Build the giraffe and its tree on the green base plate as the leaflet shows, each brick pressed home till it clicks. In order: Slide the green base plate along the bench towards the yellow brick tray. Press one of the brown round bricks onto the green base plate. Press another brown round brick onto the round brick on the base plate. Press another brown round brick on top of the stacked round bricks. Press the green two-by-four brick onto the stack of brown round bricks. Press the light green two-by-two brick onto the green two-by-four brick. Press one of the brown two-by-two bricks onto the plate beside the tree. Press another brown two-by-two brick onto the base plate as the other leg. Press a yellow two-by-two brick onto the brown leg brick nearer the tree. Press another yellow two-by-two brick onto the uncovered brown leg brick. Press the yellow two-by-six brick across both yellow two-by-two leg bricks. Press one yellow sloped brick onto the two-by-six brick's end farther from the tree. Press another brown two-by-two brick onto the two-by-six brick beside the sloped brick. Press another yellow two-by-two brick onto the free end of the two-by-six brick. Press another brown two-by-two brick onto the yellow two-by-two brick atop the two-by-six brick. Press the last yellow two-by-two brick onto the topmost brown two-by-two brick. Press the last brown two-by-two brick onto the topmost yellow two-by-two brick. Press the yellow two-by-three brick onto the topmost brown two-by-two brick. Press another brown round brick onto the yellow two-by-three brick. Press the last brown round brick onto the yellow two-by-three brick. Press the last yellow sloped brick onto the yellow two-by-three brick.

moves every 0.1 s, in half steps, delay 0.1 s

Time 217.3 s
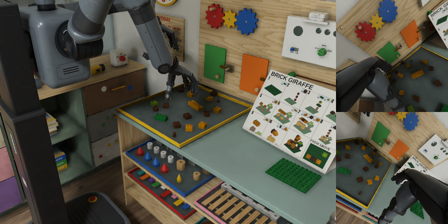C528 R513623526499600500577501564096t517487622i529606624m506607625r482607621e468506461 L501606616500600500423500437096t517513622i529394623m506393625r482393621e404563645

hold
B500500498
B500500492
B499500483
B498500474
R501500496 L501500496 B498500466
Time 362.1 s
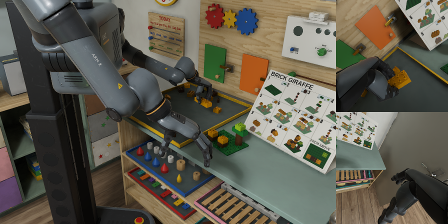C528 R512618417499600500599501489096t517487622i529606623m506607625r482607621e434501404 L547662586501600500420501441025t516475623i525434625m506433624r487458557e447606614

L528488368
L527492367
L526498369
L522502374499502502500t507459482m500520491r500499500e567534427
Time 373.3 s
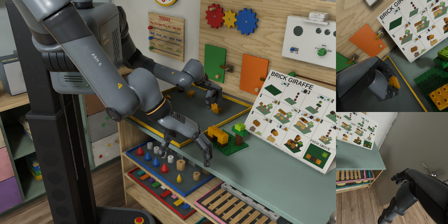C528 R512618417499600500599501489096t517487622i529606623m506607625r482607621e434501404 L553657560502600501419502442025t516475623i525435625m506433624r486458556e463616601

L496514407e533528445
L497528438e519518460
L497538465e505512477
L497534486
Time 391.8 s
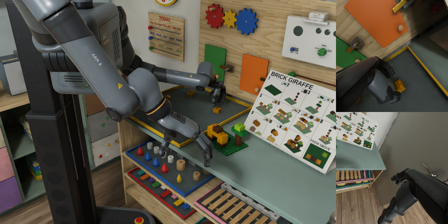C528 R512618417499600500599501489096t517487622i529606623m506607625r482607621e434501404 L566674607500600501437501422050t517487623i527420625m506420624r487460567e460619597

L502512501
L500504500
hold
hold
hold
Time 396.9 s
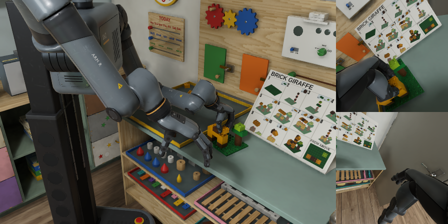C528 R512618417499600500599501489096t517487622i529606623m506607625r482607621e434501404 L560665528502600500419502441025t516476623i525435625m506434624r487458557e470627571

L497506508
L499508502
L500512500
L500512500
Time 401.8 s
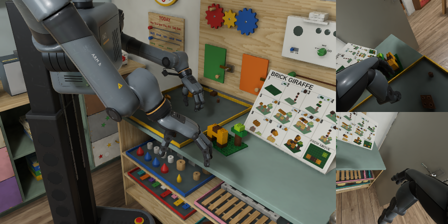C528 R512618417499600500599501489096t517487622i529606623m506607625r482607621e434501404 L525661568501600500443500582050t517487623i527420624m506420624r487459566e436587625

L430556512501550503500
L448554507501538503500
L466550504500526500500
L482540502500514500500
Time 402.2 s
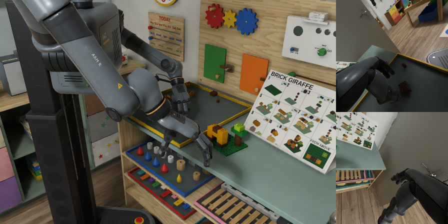C528 R512618417499600500599501489096t517487622i529606623m506607625r482607621e434501404 L513673570500600500469500595050t517487623i527420624m506420624r487459566e437584627

L493526500
L498510499
hold
L500500500
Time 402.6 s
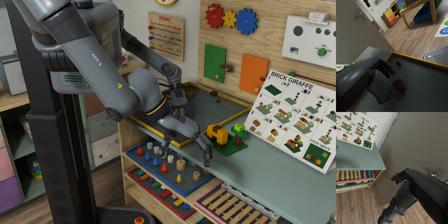C528 R512618417499600500599501489096t517487622i529606623m506607625r482607621e434501404 L512676570500600500471500596050t517487623i527420624m506420624r487459566e437585626

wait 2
L505498489492500497500
L509496475484500495500
L512498470482500495500
L511500472482500495500
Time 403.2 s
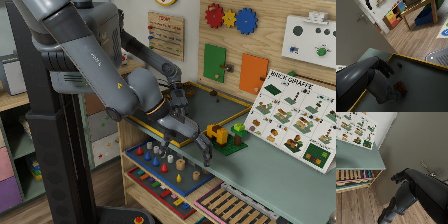C528 R512618417499600500599501489096t517487622i529606623m506607625r482607621e434501404 L513676566502600493471508595050t517487623i527420624m506420624r487459566e437588625

L506506483
L502512494
L498514499
L500512500
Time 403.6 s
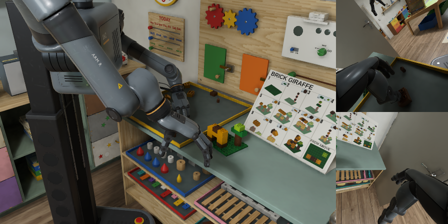C528 R512618417499600500599501489096t517487622i529606623m506607625r482607621e434501404 L515677563504599486471514595050t517487623i527420624m506420624r487459566e437591623

hold
hold
hold
hold
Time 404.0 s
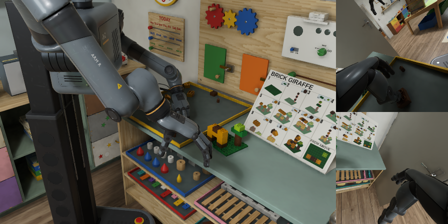C528 R512618417499600500599501489096t517487622i529606623m506607625r482607621e434501404 L515678563504599487471514595050t517487623i527420624m506420624r487459566e437591623

hold
L499504502
L499502502t499500501
hold
L501502498
L502504494
L502502489t499500500
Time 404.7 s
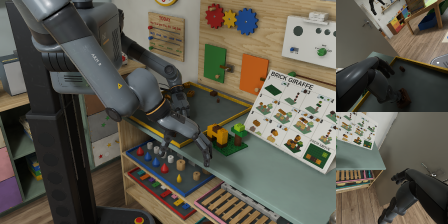C528 R512618417499600500599501489096t517487622i529606623m506607625r482607621e434501404 L515677562504599487471514595051t517488624i527420624m506420624r487459566e437591623

L503502488
L504502486
L503500485
L503500485t500497499
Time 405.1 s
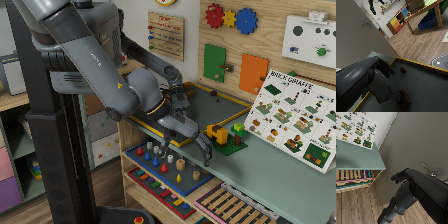C528 R512618417499600500599501489096t517487622i529606623m506607625r482607621e434501404 L515677560504599487471514595051t516488624i527420624m506420624r487459566e438592623

L503500485
L502500489
L503500492t501501500
hold
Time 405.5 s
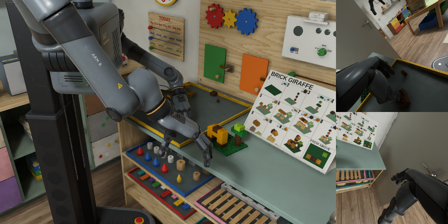C528 R512618417499600500599501489096t517487622i529606623m506607625r482607621e434501404 L516678557504599486471514595049t516485623i527420624m506420624r487459566e439594622

hold
hold
L500488500
L499474502
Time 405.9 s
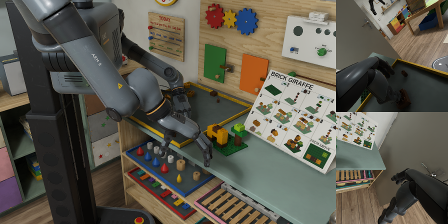C528 R512618417499600500599501489096t517487622i529606623m506607625r482607621e434501404 L516677557504599486471514595050t517486623i527420624m506420624r487459566e439593622

L498466503502502501500
L497466508503504502500
L494482520509500504500
L489502528516494505500
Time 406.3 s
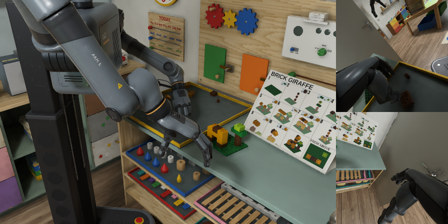C528 R512618417499600500599501489096t517487622i529606623m506607625r482607621e434501404 L515671560502599490472510595050t517486623i527420624m506420624r487459566e438588625

L490520527516496505500
L490528520512500503500
L495524511
L498518503
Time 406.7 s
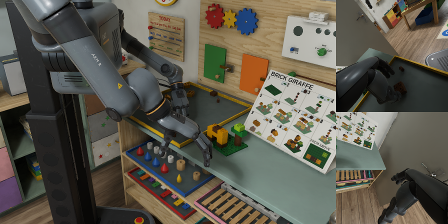C528 R512618417499600500599501489096t517487622i529606623m506607625r482607621e434501404 L513675564500600499470501595050t517486623i527420624m506420624r487459566e438588625

hold
L500502500
hold
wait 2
L501512503500502500500t500495500i500505500m500505500
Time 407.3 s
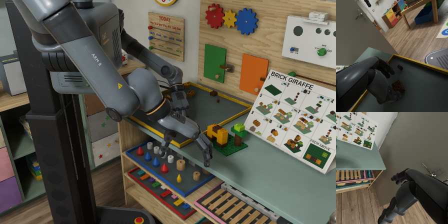C528 R512618417499600500599501489096t517487622i529606623m506607625r482607621e434501404 L513676564500600499470501595050t517486623i527420624m506420624r487459566e438588625

L503522507502504501500
L503526507m500505500
L501524503500502500500t500496500i500504500m500505500
L500518500t500496500i500504500m500505500
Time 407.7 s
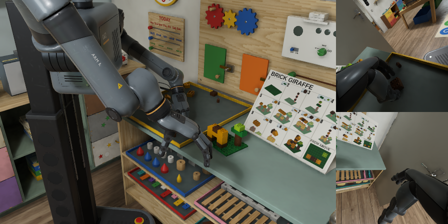C528 R512618417499600500599501489096t517487622i529606623m506607625r482607621e434501404 L513681566500600499472501596041t517482623i526425624m506425624r487459566e440591624

L500510500i500504500m500505500
L499506502t500496500i500504500m500505500
Lt500496500i500504500m500505500
Li500504500m500505500
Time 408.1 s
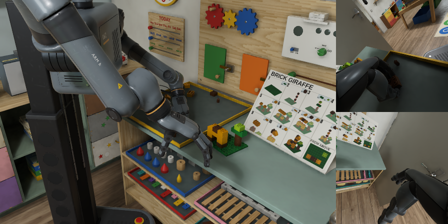C528 R512618417499600500599501489096t517487622i529606623m506607625r482607621e434501404 L514683566500600499472501596031t517478624i526430624m506431624r487459566e440592623

Lt500501500i500504500m500499500
Lt500493499i500502500m500503499
Lt502476494i499509498m500510496r500500498
Lt504462486i499516495m500518493r500500497
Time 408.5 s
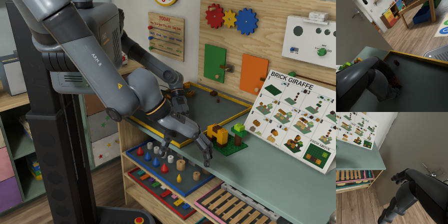C528 R512618417499600500599501489096t517487622i529606623m506607625r482607621e434501404 L514683566500600499472501596029t517477624i525432625m506432624r487459566e440592623

Lt505460482i498519493m500520491
Lt505460482i498521492m500522490r500500497
Li498522492r500500497
hold
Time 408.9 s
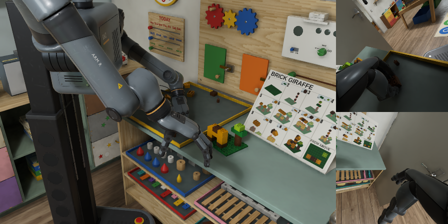C528 R512618417499600500599501489096t517487622i529606623m506607625r482607621e434501404 L513683566500600499472501596025t517474623i525432624m506433624r487459562e440592623

Lr500500497
L500496500
L501482498
L504464498500498500500r500499497
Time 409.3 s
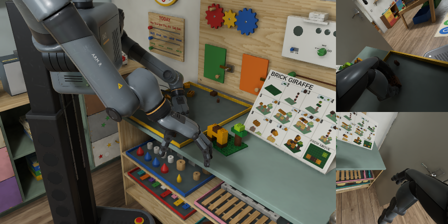C528 R512618417499600500599501489096t517487622i529606623m506607625r482607621e434501404 L514681566500600499472501596025t517474623i525432624m506433624r487459559e440591624

L521444497500486500500
L545428493500470500500
L574420486500452500500
L594416480502438501500r500499499e508540481
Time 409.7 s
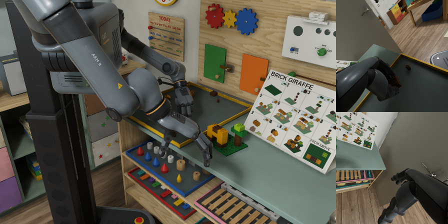C528 R512618417499600500599501489096t517487622i529606623m506607625r482607621e434501404 L523667564500600499453501588025t517474623i525432624m506433624r487458557e440588625

L602414468501432498500e517568463
L599416457501430498500e534584451
L590422442501430498500e556590436
L581430431501432498500e573588424
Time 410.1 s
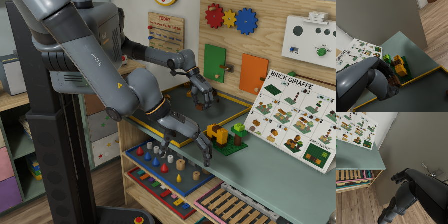C528 R512618417499600500599501489096t517487622i529606623m506607625r482607621e434501404 L543650555500600501416500554025t517474623i525432624m506433624r486457556e447605615

L565450430501432498500
L548472433501430498500
L535488439499430497500
L525498443499432497500
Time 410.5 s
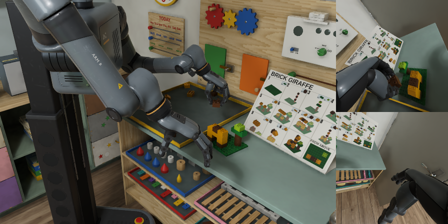C528 R512618417499600500599501489096t517487622i529606623m506607625r482607621e434501404 L555642542501600501400501506025t517474623i525432624m506433624r486457556e462619596

L519510448501434498500
L517520452501438498500
L514538457501444498500
L511556464500452500500
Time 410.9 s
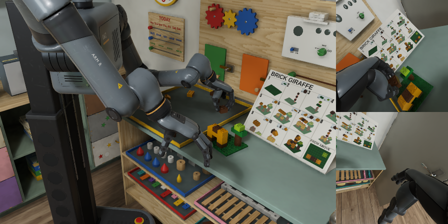C528 R512618417499600500599501489096t517487622i529606623m506607625r482607621e434501404 L559646532502600502408502460025t517474623i525432624m506433624r486457556e470625577

L506564476498470499500e507508464
L503560488498486499500
L500546500
L499528502500500500500
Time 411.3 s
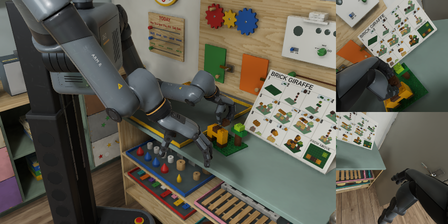C528 R512618417499600500599501489096t517487622i529606623m506607625r482607621e434501404 L560658528502600502415502447025t517474623i525432624m506433624r486457556e470627572

L500514500
hold
hold
hold
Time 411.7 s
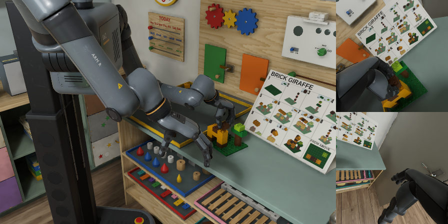C528 R512618417499600500599501489096t517487622i529606623m506607625r482607621e434501404 L560660528502600502415502447025t517474623i525432624m506433624r486457556e470627572

hold
L496500499
L491504499
L494508498
L497508501
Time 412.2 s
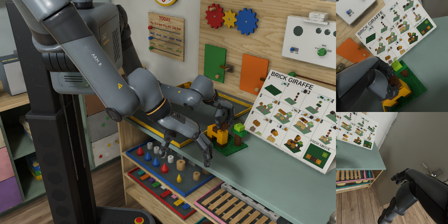C528 R512618417499600500599501489096t517487622i529606623m506607625r482607621e434501404 L559661528502600502415502447025t517474623i525432624m506433624r486457556e469627572

L500510500
L500512500
L500514500
L499516502
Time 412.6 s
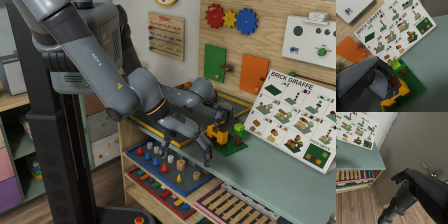C528 R512618417499600500599501489096t517487622i529606623m506607625r482607621e434501404 L559663528502600502415503447025t517474623i525432624m506433624r486457556e468627572

L499522502
L496528502
L496534502
L496538502
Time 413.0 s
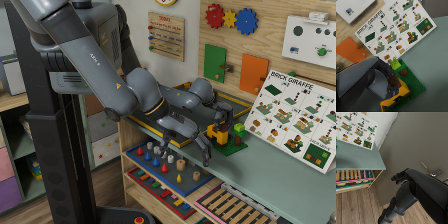C528 R511618417500600500599500489096t517487622i529606623m506607625r482607621e434501404 L559663528504600502415504447025t517474623i525433624m506433624r486457556e468627572

L496538502
hold
L496530502
L496522502
L497516501
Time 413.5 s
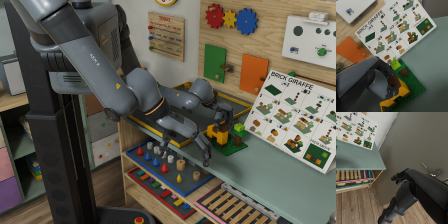C528 R512618417500600500599500489096t517487622i529606623m506607625r482607621e434501404 L559663528504600502415504447025t516474623i525433624m506433623r486457556e468627572

L497510501
L497510501
hold
L497510501
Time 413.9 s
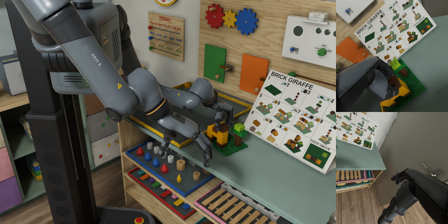C528 R512618417499600500599501489096t517487622i529606623m506607625r482607621e434501404 L559663528503600502415503447025t516475623i525433624m506433624r486457556e468627572

hold
L497508501
L499502502
L499494502
L499492502i498520493m500521491
L499496502
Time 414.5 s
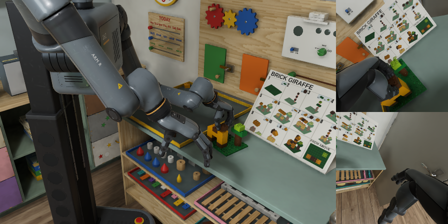C528 R512618417499600500599501489096t517487622i529606623m506607625r482607621e434501404 L559662528502600502415503447025t516475623i525433624m506433624r486457556e468627572

L500504500
L500510500
L500512500
L499516502
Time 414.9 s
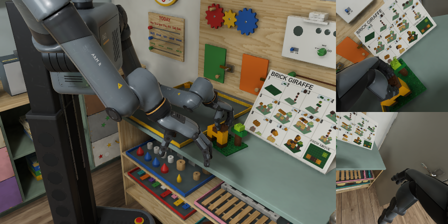C528 R512618417499600500599501489096t517487622i529606623m506607625r482607621e434501404 L559663528502600502415503447025t516475623i525433624m506434624r486457556e468627572

L499522502
L497528501e498498506
L496536502
L496542502
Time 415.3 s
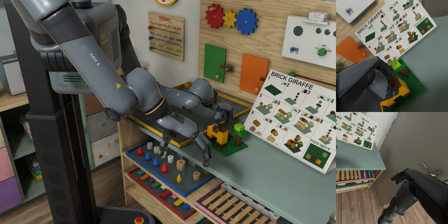C528 R511618417500600500599500489096t517487622i529606623m506607625r482607621e434501404 L559663528504600502415504447025t516475623i525433624m506434623r486457556e468627573

hold
hold
L496528502
L498522503
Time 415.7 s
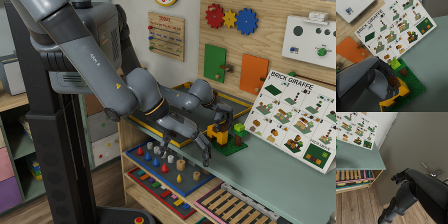C528 R511618417500600500599500489096t517487622i529606623m506607625r482607621e435501404 L559664528504600502415504447025t516475623i525433624m506434623r486457556e468627573

L499516502
L499510502
L499508502
hold
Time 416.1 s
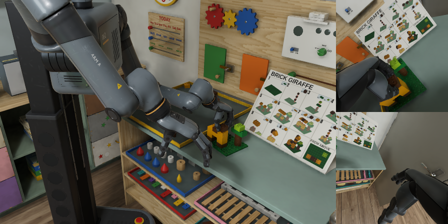C528 R512618417499600500599501489096t517487622i529606623m506607625r482607621e434501404 L559664528502600502415503447025t516475623i525433624m506434623r486457556e468627572

hold
L500500500
L500492500
L500490500
L500494500
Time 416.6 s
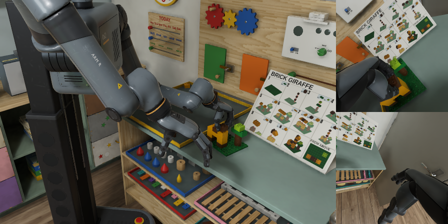C528 R512618417499600500599501489096t517487622i529606623m506607625r482607621e434501404 L559663528502600502415502447025t516475623i525433624m506434624r486457556e468627572

L500502500
L500508500
L500514500
L500518500
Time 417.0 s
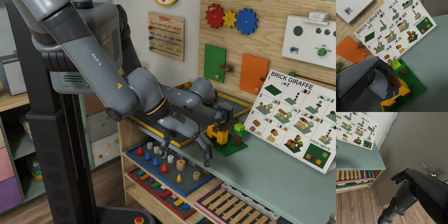C528 R512618417499600500599501489096t517487622i529606623m506607625r482607621e434501404 L559664528502600502415502447025t516475623i525433624m506434624r486457556e468627572

L497520501
L497526501
L497534501
L496538502
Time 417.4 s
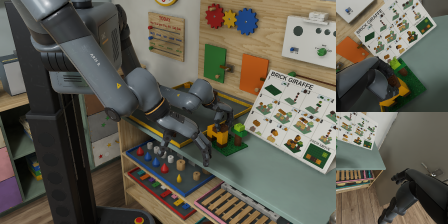C528 R512618417500600500599500489096t517487622i529606623m506607625r482607621e434501404 L559665528503600502415503447025t516475623i525433624m506434624r486457556e468627572

L496532502
L498530503
L498524503
L499518502
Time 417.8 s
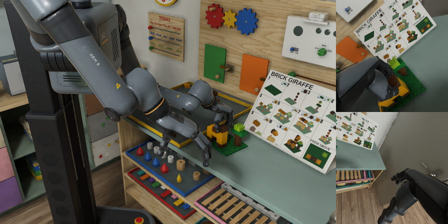C528 R511618417500600500599500489096t517487622i529606623m506607625r482607621e434501404 L559665528503600502415504447025t516475623i525433624m506434623r486457556e468627572

L499510502
L499504502
hold
hold
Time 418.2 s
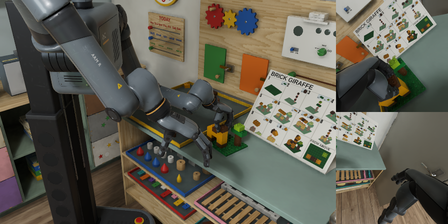C528 R512618417499600500599501489096t517487622i529606623m506607625r482607621e434501404 L559665528502600502415503447025t516475623i525433624m506434624r486457556e468627572

hold
L499502502t502478494i499510498m500511497
L500498500t500501500i500501500m500501500
Li500499500m500499500
Lt500501500i500498500m500499500
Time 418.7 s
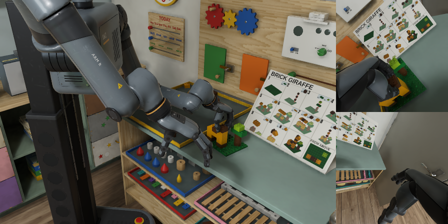C528 R512618417499600500599501489096t517487622i529606623m506607625r482607621e434501404 L559665528502600502415503447029t516478624i525433624m506433624r486457556e468627572

L497500501t500500499i500498500m500498500
L496498499t500501500i500497500m500497500
Lt500508500i501492500m500491500r500501504
Lt500507500i501492500m500490500r500501505
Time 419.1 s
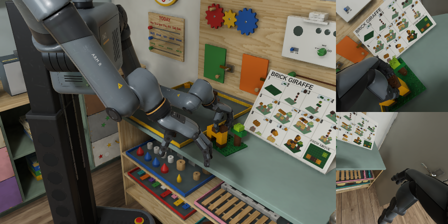C528 R512618417499600500599501489096t517487622i529606623m506607625r482607621e434501404 L558665528502600502415502447035t516480623i526428624m506429624r486458557e467627572

Lt500504500m500494500r500501505
Li500499500m500499500r500501506
L500498500r500501505
L500484500r500501505
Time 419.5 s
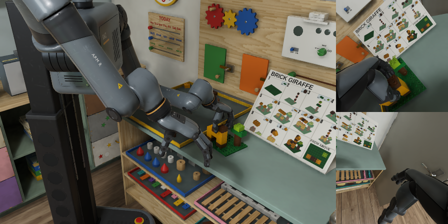C528 R512618417499600500599501489096t517487622i529606623m506607625r482607621e434501404 L558664528502600502415502447044t516484623i526423624m506423624r487459564e467627572

L501468503e508496505
L499456516e505496515
L493450536500502500500t500499500e495496526
L488450571e478494545
